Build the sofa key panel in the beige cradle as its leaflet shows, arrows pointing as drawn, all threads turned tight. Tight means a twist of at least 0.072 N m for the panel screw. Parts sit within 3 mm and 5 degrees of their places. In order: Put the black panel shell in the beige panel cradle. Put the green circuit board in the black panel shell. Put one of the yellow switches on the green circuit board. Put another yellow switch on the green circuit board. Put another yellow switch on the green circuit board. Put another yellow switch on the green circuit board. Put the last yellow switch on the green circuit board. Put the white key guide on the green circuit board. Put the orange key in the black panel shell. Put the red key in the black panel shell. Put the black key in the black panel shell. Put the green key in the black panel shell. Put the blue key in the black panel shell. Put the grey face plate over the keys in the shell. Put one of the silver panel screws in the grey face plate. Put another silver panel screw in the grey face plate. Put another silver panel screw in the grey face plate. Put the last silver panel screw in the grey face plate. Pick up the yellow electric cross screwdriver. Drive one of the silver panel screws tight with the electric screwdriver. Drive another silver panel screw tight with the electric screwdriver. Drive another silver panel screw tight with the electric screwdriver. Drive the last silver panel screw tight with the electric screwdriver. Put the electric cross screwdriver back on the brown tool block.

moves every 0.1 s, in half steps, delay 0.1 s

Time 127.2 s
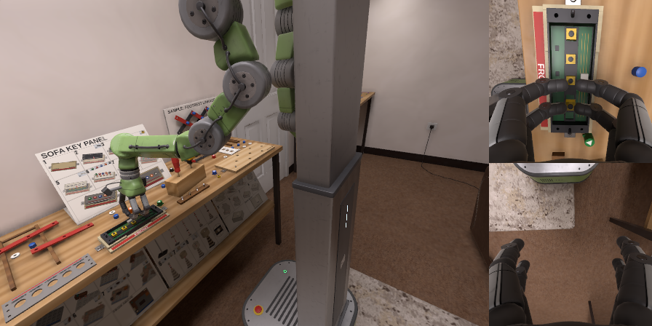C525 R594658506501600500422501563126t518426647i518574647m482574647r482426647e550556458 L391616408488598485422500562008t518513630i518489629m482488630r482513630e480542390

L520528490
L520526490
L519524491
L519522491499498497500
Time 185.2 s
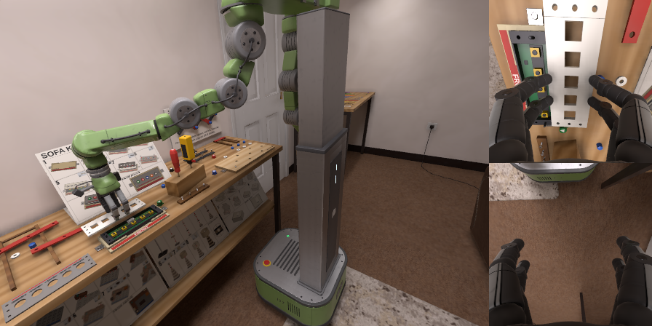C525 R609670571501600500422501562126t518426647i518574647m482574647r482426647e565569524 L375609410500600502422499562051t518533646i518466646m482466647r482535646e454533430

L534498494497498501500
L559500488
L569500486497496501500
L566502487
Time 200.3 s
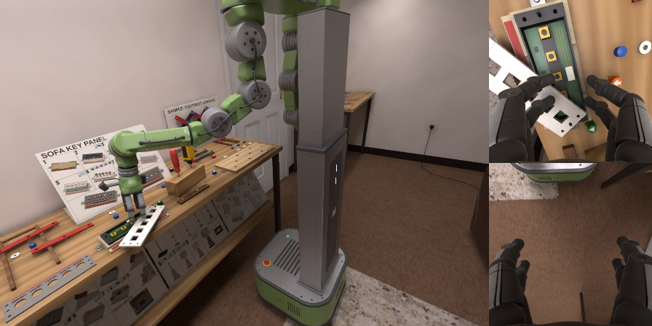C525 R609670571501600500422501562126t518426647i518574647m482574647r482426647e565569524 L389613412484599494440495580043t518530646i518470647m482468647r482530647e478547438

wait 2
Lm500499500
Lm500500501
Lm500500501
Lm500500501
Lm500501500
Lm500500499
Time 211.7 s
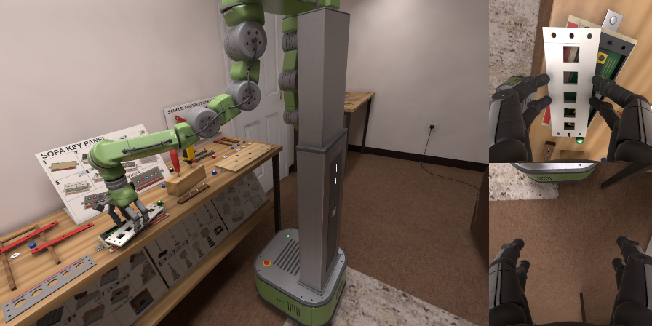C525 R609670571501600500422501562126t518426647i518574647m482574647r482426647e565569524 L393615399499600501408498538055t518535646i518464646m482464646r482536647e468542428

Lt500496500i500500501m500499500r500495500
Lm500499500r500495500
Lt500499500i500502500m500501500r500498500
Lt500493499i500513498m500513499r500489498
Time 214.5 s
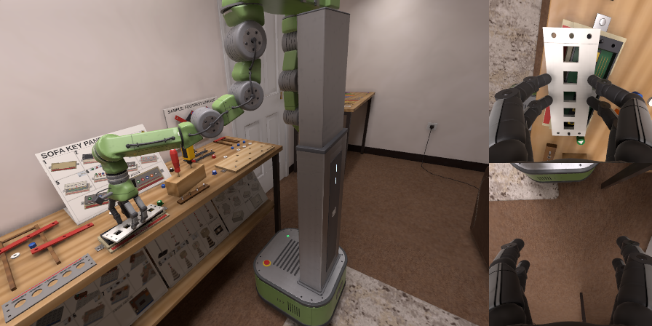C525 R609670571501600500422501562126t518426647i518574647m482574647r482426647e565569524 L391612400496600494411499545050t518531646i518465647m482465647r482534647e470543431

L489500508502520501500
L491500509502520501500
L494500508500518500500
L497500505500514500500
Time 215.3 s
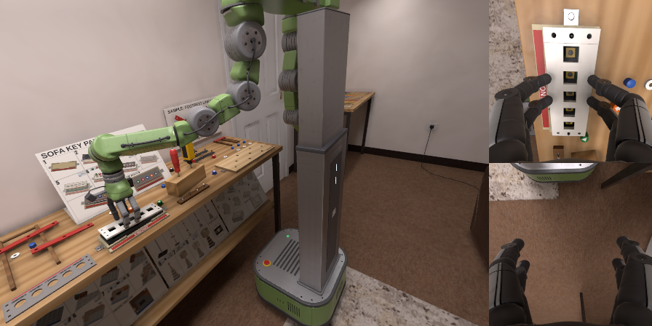C525 R609670571501600500422501562126t518426647i518574647m482574647r482426647e565569524 L386612403494600496422498562050t518531646i518465647m482465647r482534647e467542431

L507500499
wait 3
L508500497
L508500497500498500500
L508502497
L507502499503500499500
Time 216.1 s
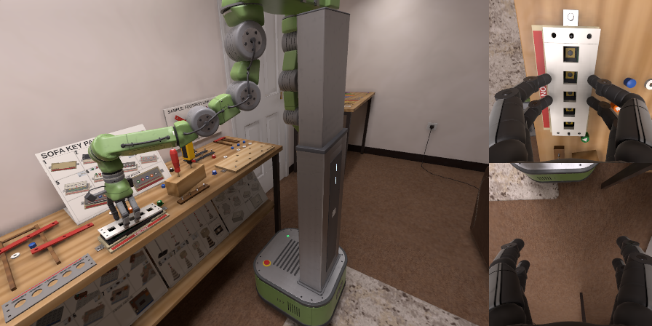C525 R609670571501600500422501562126t518426647i518574647m482574647r482426647e565569524 L386612403495600495421499562050t518531646i518465647m482465647r482534647e467542431

L507502499504500497500
L507504499504500497500
hold
hold
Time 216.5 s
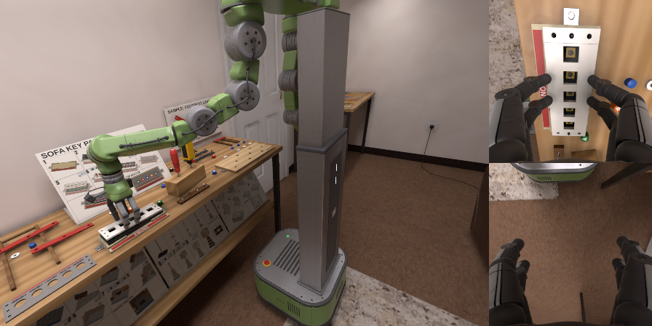C525 R609670571501600500422501562126t518426647i518574647m482574647r482426647e565569524 L386613403496600497422499562050t518531646i518465647m482465647r482534647e466541431

hold
L507502499503500499500
L507504499504500497500
L506504496
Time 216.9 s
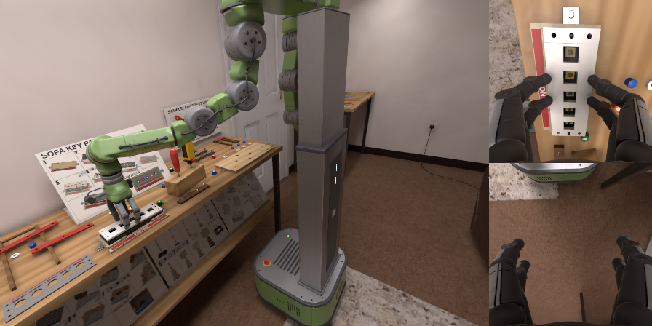C525 R609670571501600500422501562126t518426647i518574647m482574647r482426647e565569524 L386613403497600498422498562050t518531646i518465647m482465647r482534647e466541430

L506504496504500497500
L507504499504500497500
L509504500502500496500
hold
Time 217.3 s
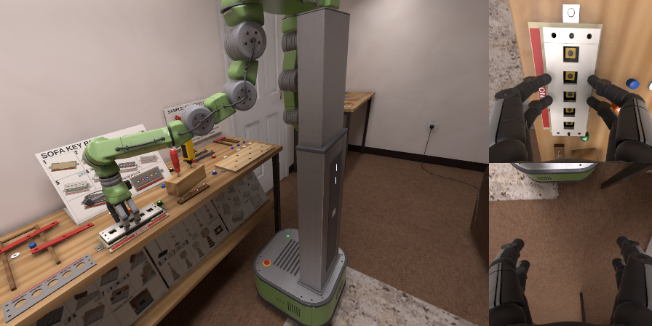C525 R609670571501600500422501562126t518426647i518574647m482574647r482426647e565569524 L386614402499600500422499562050t518531646i518465647m482465647r482534647e464540429

L507500499
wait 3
Lt500484496i500526493m500526493r500475493
Lt500493498i500515497m500514497r500487497
L509500500t500504500i500501499m500501499r500500499
Lt500508500i500496500m500496500r500505500
Lt500509500i500495500m500495500r500506500
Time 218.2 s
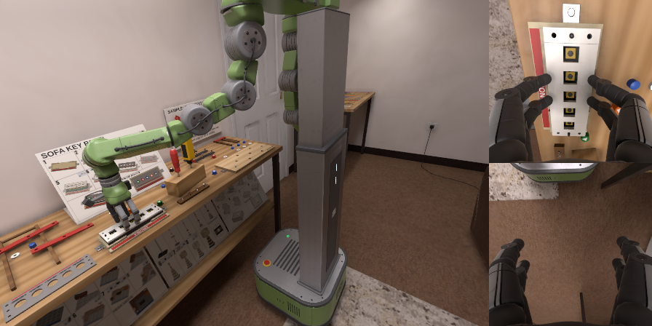C525 R609670571501600500422501562126t518426647i518574647m482574647r482426647e565569524 L386614402500600500422500562051t518532646i518465647m482465647r482535647e463539429

Lt500506500i500494500
Lt500502500i500497500r500503500
Li500499500m500499500
L507494499r500499500
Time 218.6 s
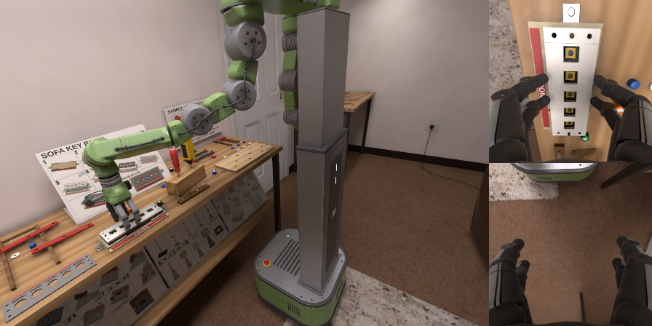C525 R609670571501600500422501562126t518426647i518574647m482574647r482426647e565569524 L386614402500600500422499562064t518540646i518460647m482461647r482540647e463539429

L507482499r500499500
L509472500
L509468500
L508474497
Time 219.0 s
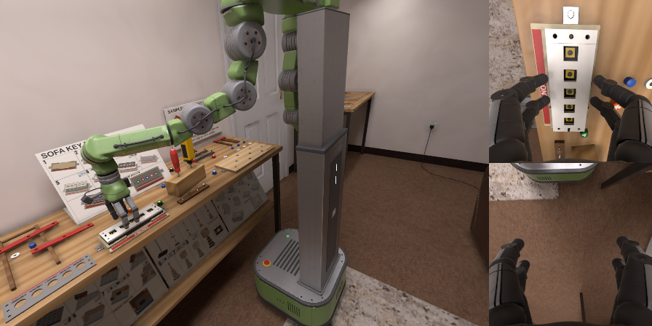C525 R609670571501600500422501562126t518426647i518574647m482574647r482426647e565569524 L386611402499600500422499562064t518540646i518460647m482460647r482539647e464539429

hold
hold
hold
Lt500501501i500499501m500498501r500502501
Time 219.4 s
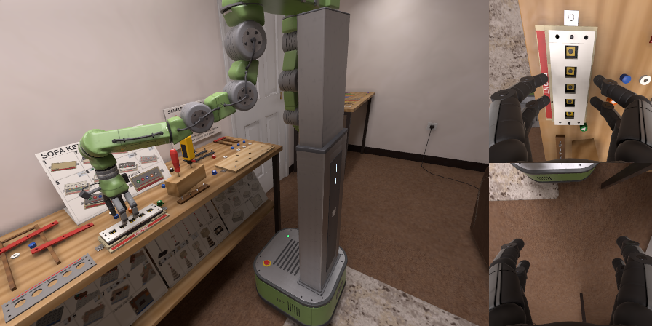C525 R609670571501600500422501562126t518426647i518574647m482574647r482426647e565569524 L386608402499600500422499562064t518540646i518460647m482460647r482539647e464538429

Lt500510503i500490502m500490502r500510502
Lt500522503i500478502m500478502r500522502
Lt500527500i500473500m500471500r500527500
Lt500523498i500475498m500475498r500526498
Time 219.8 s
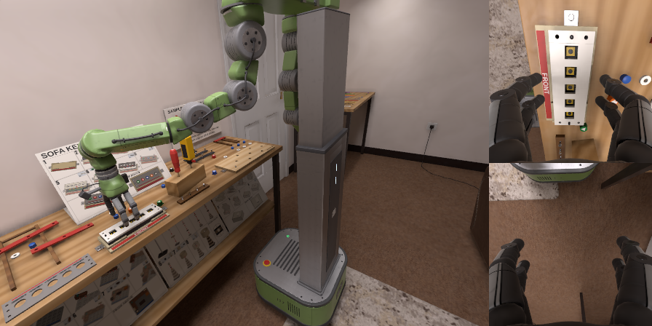C525 R609670571501600500422501562126t518426647i518574647m482574647r482426647e565569524 L386608402500600500422499562092t518555650i518446649m482446649r482553649e464538429

hold
Lt500508498
Lt500504499r500502499
hold
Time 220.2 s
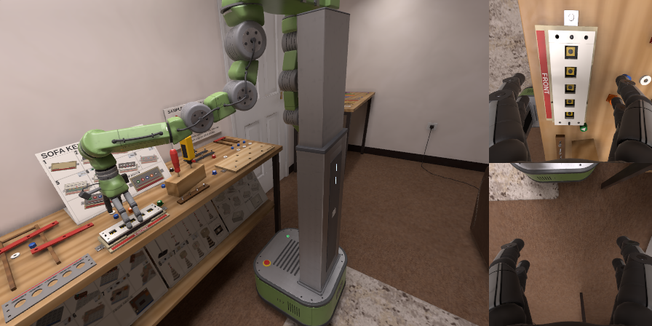C525 R609670571501600500422501562126t518426647i518574647m482574647r482426647e565569524 L386608402500600500422499562126t518573647i518427647m482427647r482574647e464538429

Lt500500499m500499500
L499500511t500491500i500505500m500505500r500495500
L486500531t500487500i500511500m500511500r500489500
L481502542496504505500t500488500m500511500r500488500
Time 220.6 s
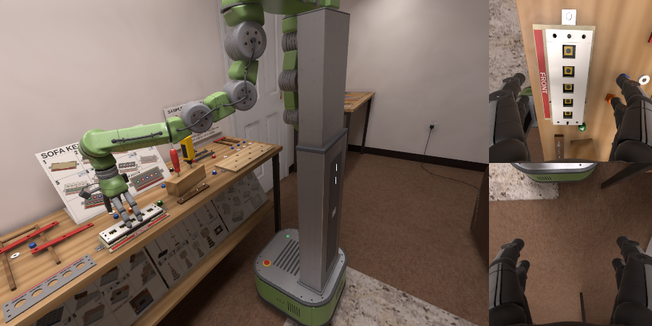C525 R609670571501600500422501562126t518426647i518574647m482574647r482426647e565569524 L385608404500600500422499562125t518570647i518429647m482429647r482571647e463537429

L484504539486510511500t500491500i500510499m500510499r500489499
L489508537478514518500t500494500i500510499m500511499r500489499
L487508538473520525500t500495500i500510500m500511500r500489500
L488510536475520526500t500495500i500511500m500512500r500487500
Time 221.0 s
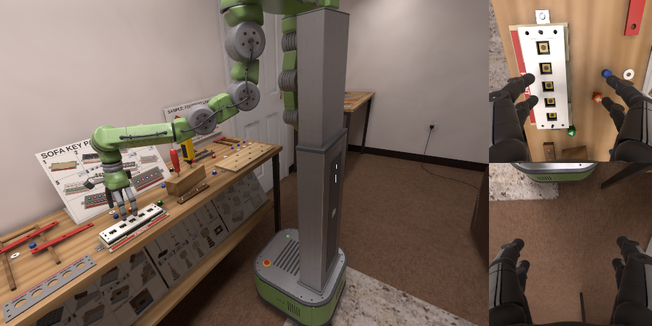C525 R609670571501600500422501562126t518426647i518574647m482574647r482426647e565569524 L379609413487598486429500570096t518557647i518445647m482445646r482554646e469544439

L488510530480518524500t500494500i500512499m500513498r500487497
L488512525484512519500t500493500i500511496m500512494r500488493
L485512528490506511500t500492500i500512491m500512489r500487487
L482510529496504505500t500492499i500513485m500512486r500488487
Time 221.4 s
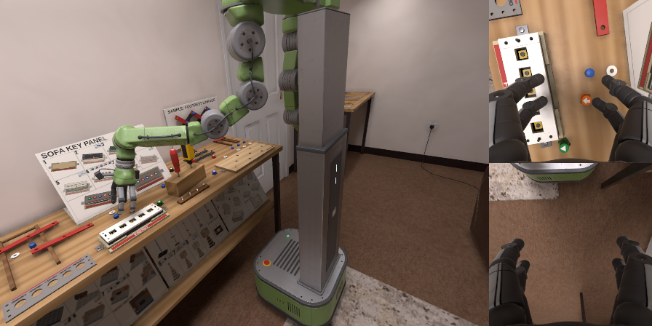C525 R609670571501600500422501562126t518426647i518574647m482574647r482426647e565569524 L374610420472593476436500577074t518549647i518459643m482461641r482538640e475549444

L483510527499502502500t500491495i500512487m500511489r500490490
L491510520t500491492i500504493m500504494r500497496
Lt500490488i500503497m500503498r500497498
Lt500488488i500502499m500502500r500499500
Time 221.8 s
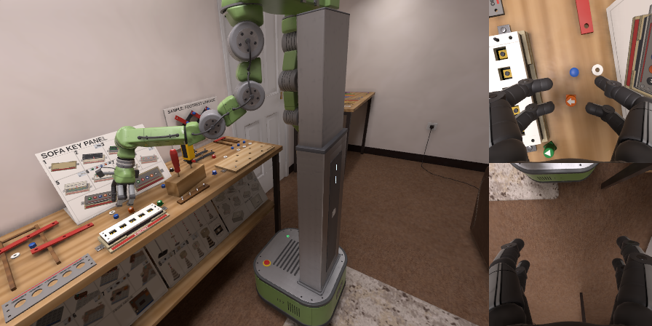C525 R609670571501600500422501562126t518426647i518574647m482574647r482426647e565569524 L370611425471593476436500577052t518538639i518469631m482470631r482530631e472549446

Lt500491495i500503499m500503499r500497499
L506502496t500497503i500509497m500509497r500492497
Lt500504502i500501500m500501500r500499500
Lt500500497m500499501r500501501
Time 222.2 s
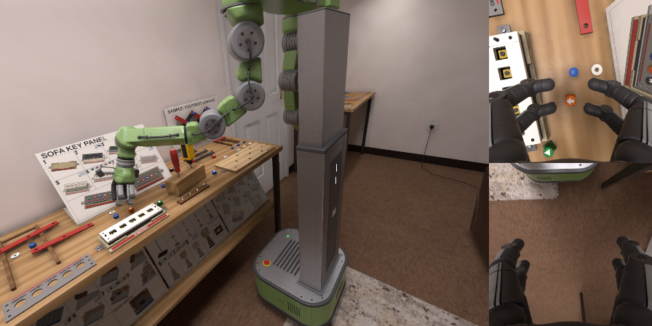C525 R609670571501600500422501562126t518426647i518574647m482574647r482426647e565569524 L371611425471593476436500577040t518530636i518474629m482475629r482525629e473549446

Lt500498495
Lt500491496i500504501m500503501r500497501
Lt500492498m500505500r500495500
hold
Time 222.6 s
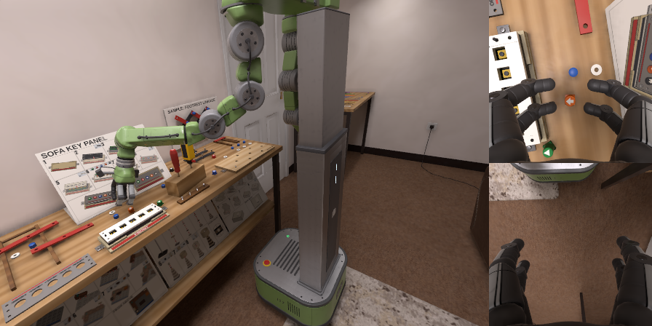C525 R609670571501600500422501562126t518426647i518574647m482574647r482426647e565569524 L371611425471593476436500577033t518525631i518475631m482476631r482525631e472549446

Lt500498499i500503499m500503499r500497499
Lt500499499i500502498m500503498r500497498
Lt500499500i500501500m500501500r500499500
Lt500501500i500503499m500503499r500497499
Lt500500501i500500501m500499501r500501501
L508512497
L508528497
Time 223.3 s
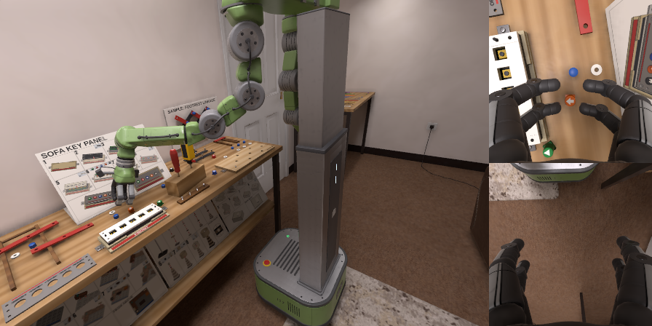C525 R609670571501600500422501562126t518426647i518574647m482574647r482426647e565569524 L371611425471593476436500577027t518523630i518479630m482480630r482521630e472549446

L508538497
L507538499
L507532499
L508526497
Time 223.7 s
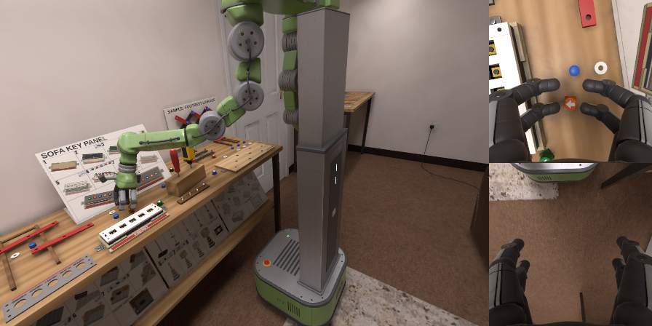C525 R609670571501600500422501562126t518426647i518574647m482574647r482426647e565569524 L371618425472593476436500577027t518522631i518479630m482478630r482522630e472550446

L508518497
hold
hold
Lt500497500i500502500m500503500r500498500
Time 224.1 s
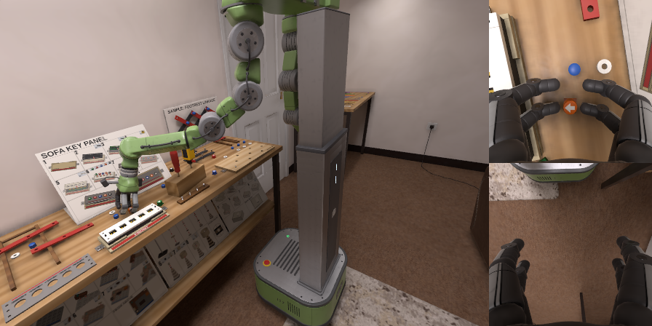C525 R609670571501600500422501562126t518426647i518574647m482574647r482426647e565569524 L371621425471593476436500577027t518522631i518479630m482478630r482522630e472551446

Lt500495500i500505500m500505500r500495500
Lt500495500
Lt500496500i500505500m500505500r500495500
Lt500497500m500503500
Lt500501499i500502499m500502499r500498499
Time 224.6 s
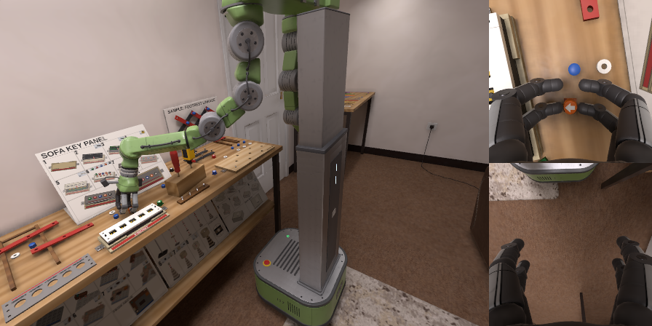C525 R609670571501600500422501562126t518426647i518574647m482574647r482426647e565569524 L371621425471593476436500577017t518517631i518484630m482483631r482517630e472551446

Lt500501499i500502499m500503498r500497498
hold
hold
Lr500498499
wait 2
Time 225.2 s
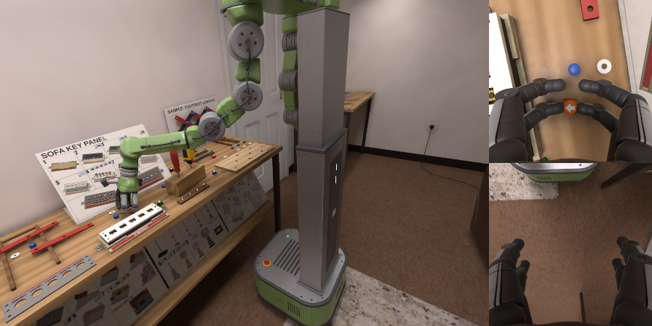C525 R609670571501600500422501562126t518426647i518574647m482574647r482426647e565569524 L371621425471593476436500577015t518517630i518486629m482484630r482517630e472551446

L506488496
L507474494
L510458493502498501500
L515450492502496501500
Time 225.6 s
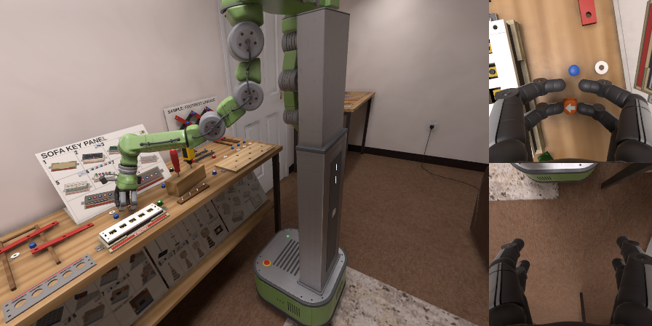C525 R609670571501600500422501562126t518426647i518574647m482574647r482426647e565569524 L371618425471593476436500577015t518517630i518486629m482484630r482517630e472550446

Re501500489 L532454475500490500500e464472507
L552464456501484498500
L563482446501480498500
L563498446500482500500
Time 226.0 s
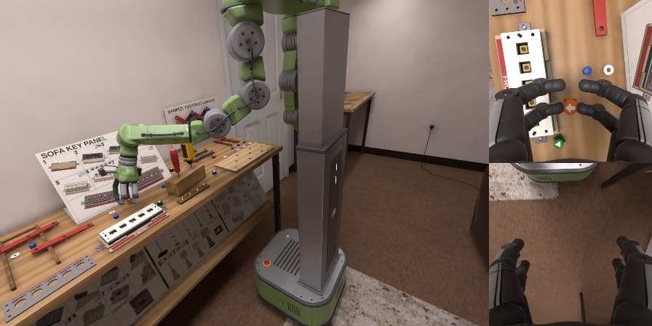C525 R609670571501600500422501562126t518426647i518574647m482574647r482426647e565569524 L379607418473593474429499570015t518517630i518486629m482484630r482517630e479549445

L559510450500484500500
L549512457501486498500
L538512467501490498500
L530510474
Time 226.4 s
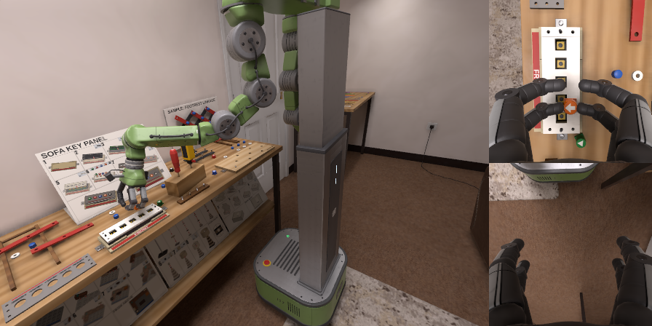C525 R609670571501600500422501562126t518426647i518574647m482574647r482426647e565569524 L389609409476593472422499563015t518517630i518486629m482484630r482517630e485551444

L521506483498498499500
hold
hold
hold
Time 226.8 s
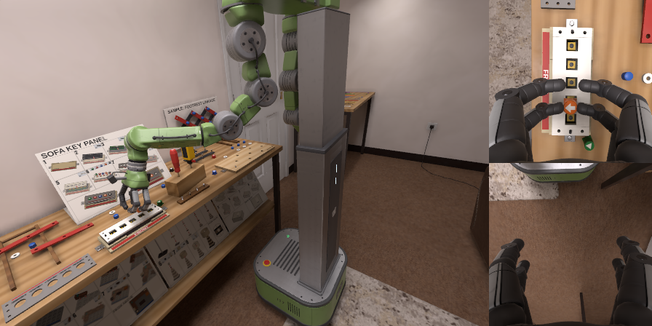C525 R609670571501600500422501562126t518426647i518574647m482574647r482426647e565569524 L391609408476593471422500562015t518517630i518486629m482484630r482517630e487551444

hold
hold
L504504495
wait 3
L505514498
L504524500502502501500
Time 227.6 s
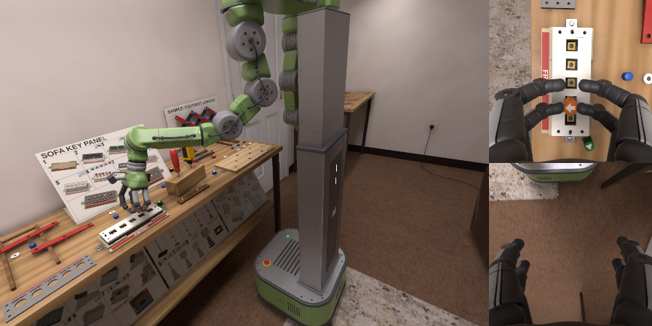C525 R609670571501600500422501562126t518426647i518574647m482574647r482426647e565569524 L391609408476593471422500562015t518517630i518486629m482484630r482517630e487551444

L504524500503504499500
L506518496
L506512496500500500500
L506512496
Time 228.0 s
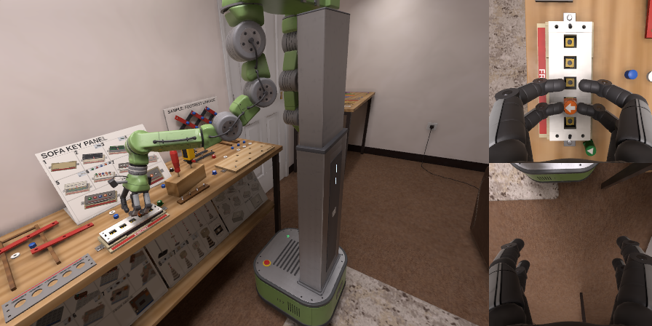C525 R609670571501600500422501562126t518426647i518574647m482574647r482426647e565569524 L391614408476593472423500564015t518517630i518486629m482484630r482517630e486552444

L505512498
L506512496
hold
hold
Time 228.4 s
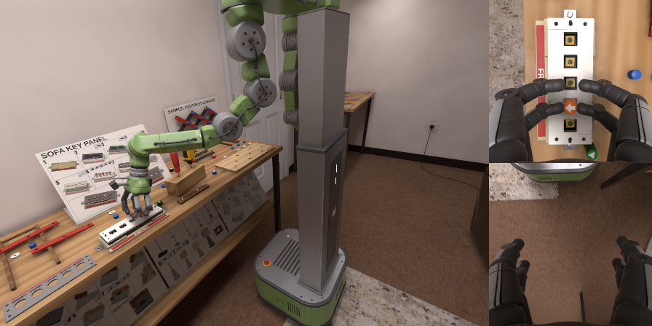C525 R609670571501600500422501562126t518426647i518574647m482574647r482426647e565569524 L391615408476593471423500564015t518517630i518486629m482484630r482517630e486553444

Lt500501500i500498500m500501499r500499499
Lt500502500i500496500m500498500r500502500
Lt500503501i500494501m500496501r500503501
Li500495501m500496501r500503501
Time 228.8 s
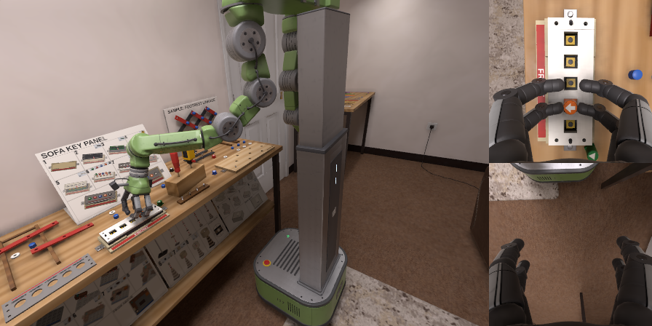C525 R609670571501600500422501562126t518426647i518574647m482574647r482426647e565569524 L391615408476593471423500564018t518518630i518484629m482483630r482518630e486553444

hold
hold
hold
L504488497
L503472499t500502500i500498500m500498500r500502500
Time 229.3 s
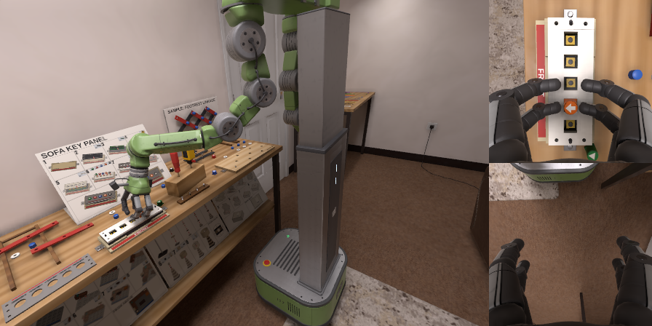C525 R609670571501600500422501562126t518426647i518574647m482574647r482426647e565569524 L391615408476593471423500564024t518520631i518480630m482480631r482520631e486552444

L495462515t500508501i500492500m500493500r500507500
L486458535m500493500r500508500
L476452561t500506500r500506500
L468446582t500502499
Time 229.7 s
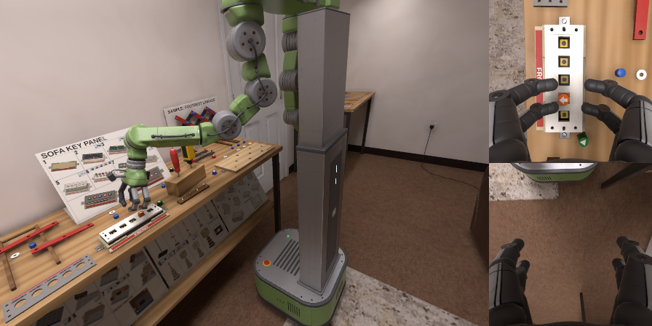C525 R609670571501600500422501562126t518426647i518574647m482574647r482426647e565569524 L388606414476593471423500564037t518527631i518474630m482474631r482526631e484550445

L473446600
L485450608
L500456615503498499500
L517470616502496496500
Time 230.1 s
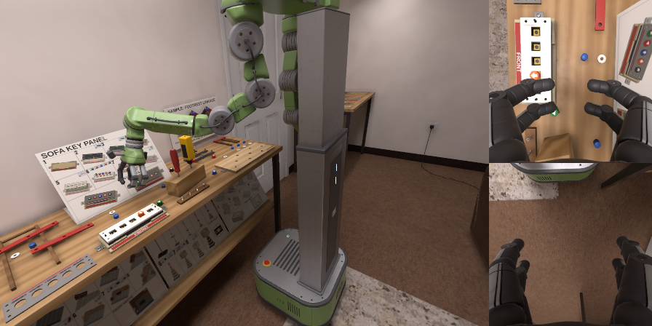C525 R609670571501600500422501562126t518426647i518574647m482574647r482426647e565569524 L382594436476593471423500563040t518528630i518472630m482472631r482528631e481545451

L534484617500494496500
L551500617501492494500
L567512613499490493500
L577524609497490492500
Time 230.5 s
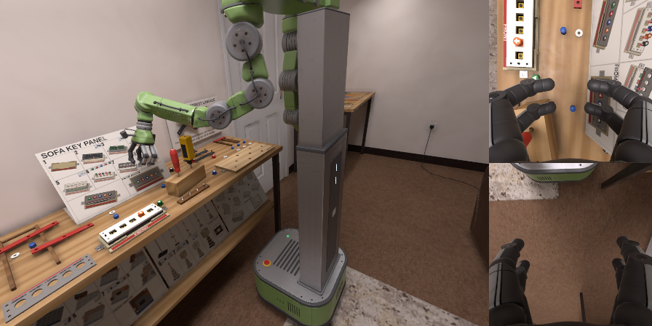C525 R609670571501600500422501562126t518426647i518574647m482574647r482426647e565569524 L384587459477593470420500560040t518528630i518472630m482472631r482528631e481543457

L587536602498492490500
L597544596498492490500
L602550589496490489500
L606556585494490489500
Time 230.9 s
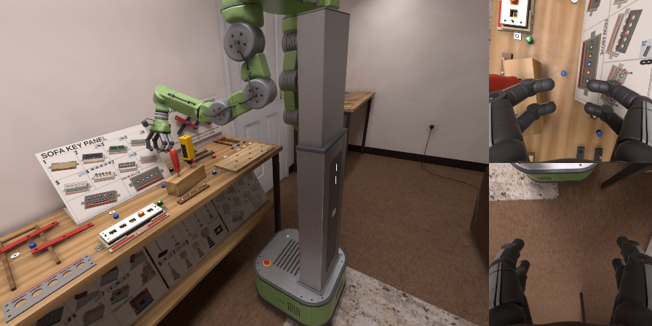C525 R609670571501600500422501562126t518426647i518574647m482574647r482426647e565569524 L395585485479593469416499555040t518528630i518472630m482472631r482528631e484542465

L610562580493492490500
L612568572493492490500
L612570568493494490500
L611572565493498492500e480506572
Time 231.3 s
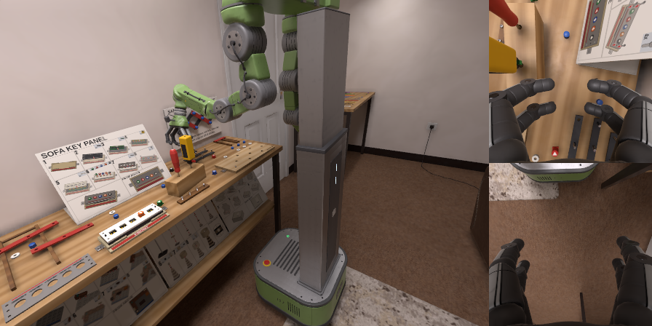C525 R609670571501600500422501562126t518426647i518574647m482574647r482426647e565569524 L412589512481593467412499548040t518528630i518472630m482472631r482528631e488542475

L609576560e481506573
L603578553494500495500
L593580537
L582578527
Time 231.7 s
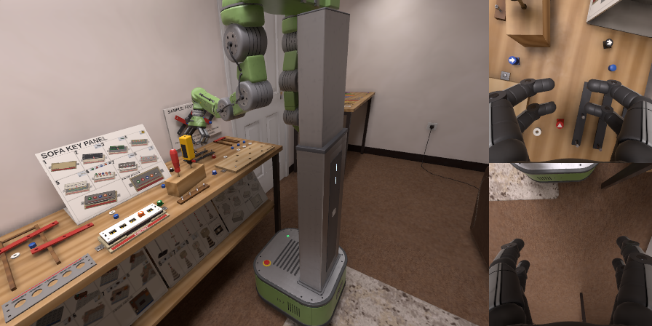C525 R609670572501600500422501562126t518426647i518574647m482574647r482426647e565569523 L429598531482592466412500547040t518528630i518472630m482472631r482528631e491544482

L571574513
L559570501
L547564489
L540554481
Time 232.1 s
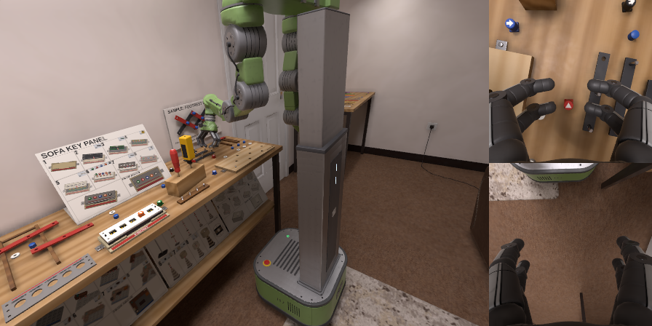C525 R609670572501600500422501562126t518426647i518574647m482574647r482426647e565569523 L439608540482592466412501547040t518528630i518472630m482472631r482528631e493547487

L531542472
hold
hold
hold
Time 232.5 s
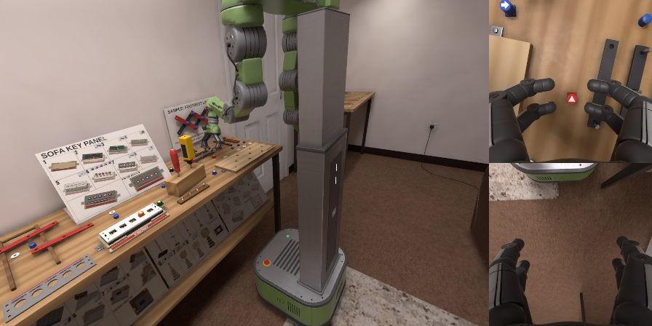C525 R609670572501600500422501562126t518426647i518574647m482574647r482426647e565569523 L441611542482593467412500548040t518528630i518472630m482472631r482528631e493548487

L519546460t500495500i500503500m500503500r500497500
L518564457492502498500t500494500i500505500m500505500r500495500
L516570457m500505500r500495500
L518566457t500501500i500501500m500501499r500499499
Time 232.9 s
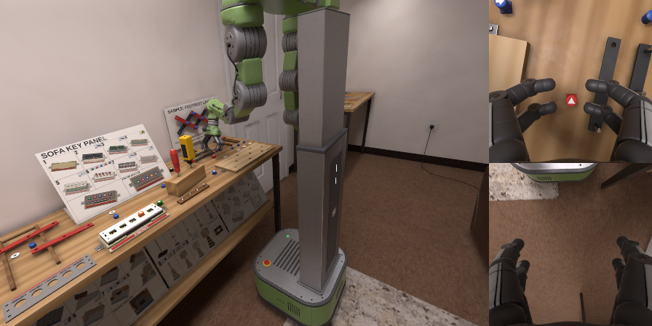C525 R609670572501600500422501562126t518426647i518574647m482574647r482426647e565569523 L441616542482593467412500548032t518524630i518475630m482475631r482525631e493550488

L520558457t500500499i500503499m500503498r500497498
L522548457t500499500i500502500m500501500r500498500
L523540456t500500499i500503499m500504499r500496499
Lt500499501i500501501m500500501r500500501
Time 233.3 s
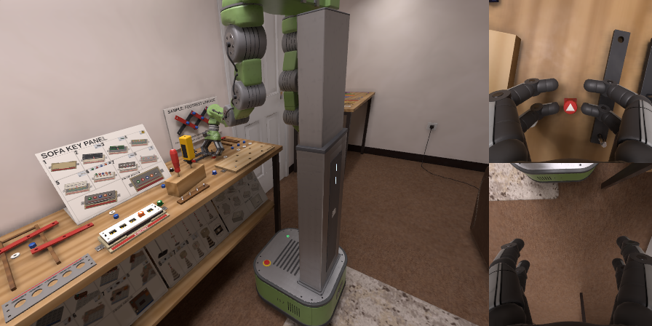C525 R609670572501600500422501562126t518426647i518574647m482574647r482426647e565569523 L440621542482593467412500548029t518523630i518478630m482478630r482522630e493551488

Lt500499500i500502500m500502500r500498500
Lt500498500i500503500m500502500r500498500
Lt500496500i500504500m500504500r500496500
Lt500495501i500505501m500504501r500496501
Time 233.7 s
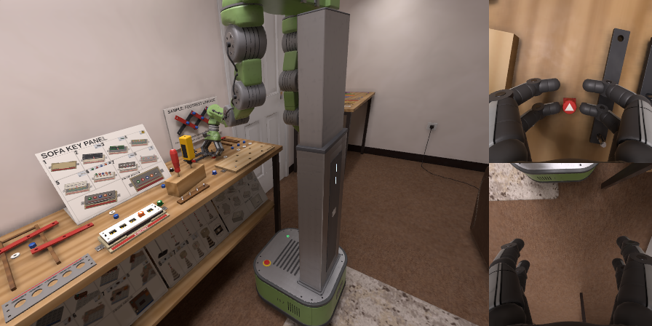C525 R609670572501600500422501562126t518426647i518574647m482574647r482426647e565569523 L440621542481593468412499548026t518522630i518480630m482480630r482520630e493551488

Lm500504501r500496501
Lt500497500i500503500
Lt500501499m500501499r500499499
Lt500500499i500503498m500503498r500497498
